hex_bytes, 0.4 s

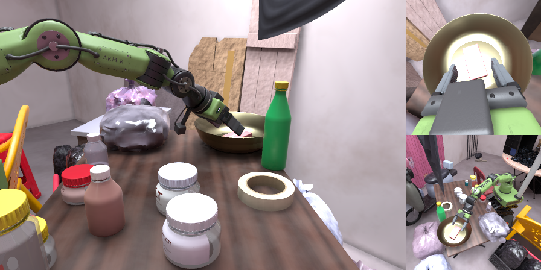R 74 250 768, 60 64 48, 63 0 -78, 80. Camera 1014, 0 34 94, 100 -1 0

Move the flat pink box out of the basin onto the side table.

7A57FA9657F98087F82E4
